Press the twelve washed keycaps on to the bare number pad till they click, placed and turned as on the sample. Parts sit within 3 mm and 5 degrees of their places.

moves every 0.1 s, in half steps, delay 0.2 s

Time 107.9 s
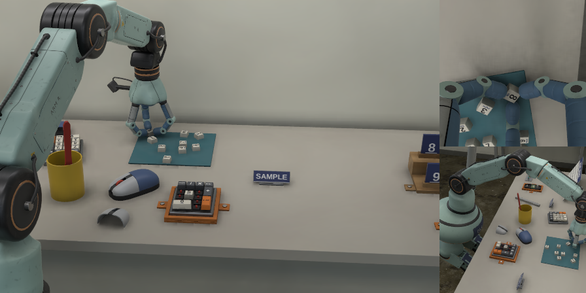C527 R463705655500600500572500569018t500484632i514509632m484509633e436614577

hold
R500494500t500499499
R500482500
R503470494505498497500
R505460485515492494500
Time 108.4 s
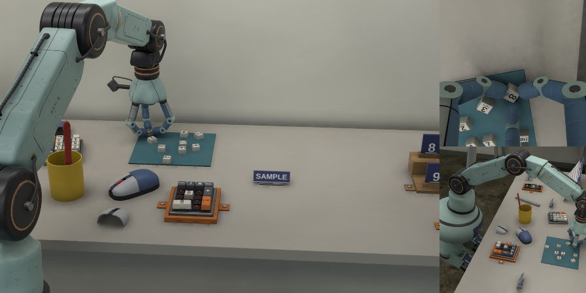C527 R463704655500600500572500569017t500483633i514508632m485508632e436614577

R510450463526486490500
R519448436535482484500
R525452411540478478500
R530460394539476474500
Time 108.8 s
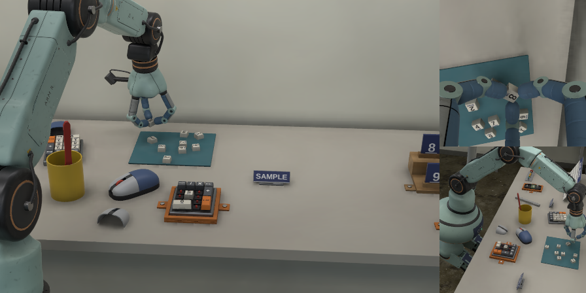C527 R465695650505599514566486573017t500483632i514508632m485508632e434601569

R535472386527476474500
R535484386510478477500
R537492387497478481500
R537496387491476482500
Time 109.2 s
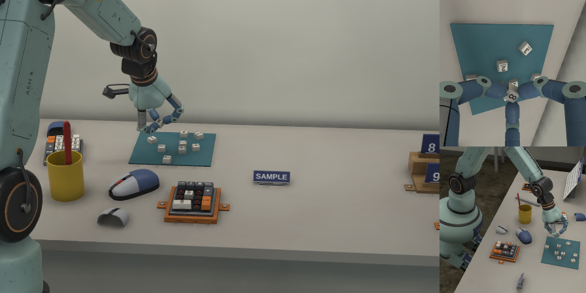C527 R472686629518590540547457577017t500483632i514508632m485508632e428579545

R539502389484476485500
R539510387478478488500
R539518389472478495500
R538524393463476506500
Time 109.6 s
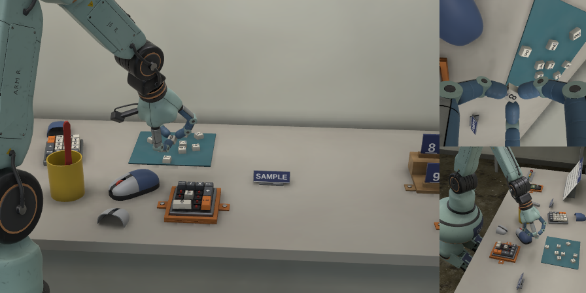C527 R480685604522590537528458586017t500483632i514508632m485508632e425572531

R534530406459476515500
R531534426458480521500
R522534451464486522500
R513530474473490518500
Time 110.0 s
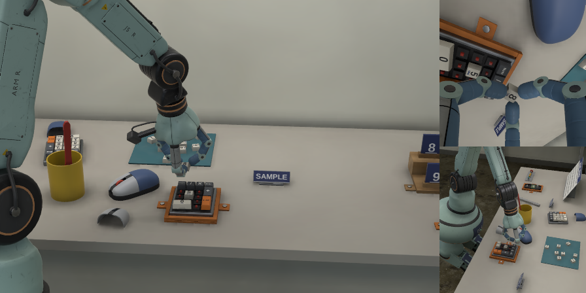C527 R488691582512598517513482597017t500483632i514508632m485508632e427572529

R506520489484494511500
R502508498493498505500
R500502500498500502500
hold
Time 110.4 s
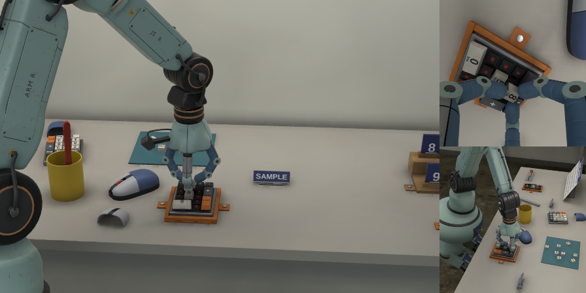C527 R490696576500600501508499600017t500483632i514508632m485508632e436576536

hold
R498504500500498500500
R498506498
R498506498500498500500
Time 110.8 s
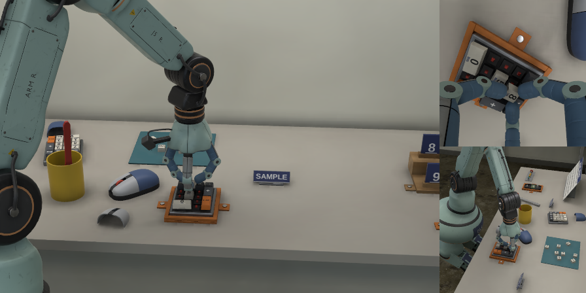C527 R490696576500600500508500600017t500483632i514508632m485508632e437577536

R498506500
R500508500
hold
R500502500
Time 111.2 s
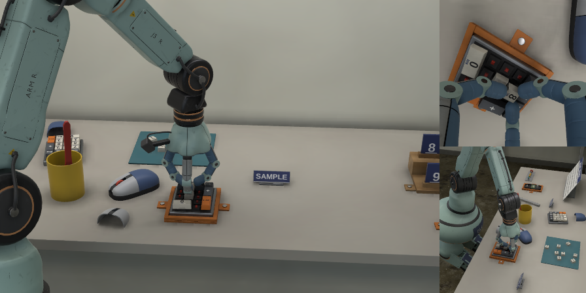C527 R489698576500600500507500600017t500483632i514508632m485508632e437577537

hold
Rt500501499
hold
hold
